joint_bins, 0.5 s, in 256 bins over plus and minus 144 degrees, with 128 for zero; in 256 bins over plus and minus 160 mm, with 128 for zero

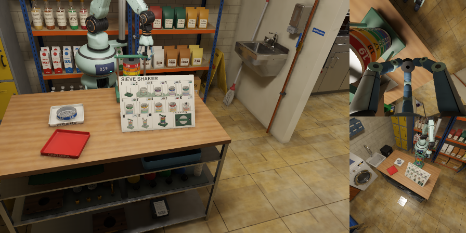R joints -23 16 111 -3 49 -67, 404 169 239, -1 -1 -100, -3 100 -1, 25, tips 0 -21 146, 18 10 146, -18 10 146. Torso joints 309. Base. Camera 1791 -581 879, -66 49 -57, 55 83 8

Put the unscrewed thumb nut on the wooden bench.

123 140 125 127 119 166 19 128 128 128 128 129 128 128 128 128 128 128 128 128
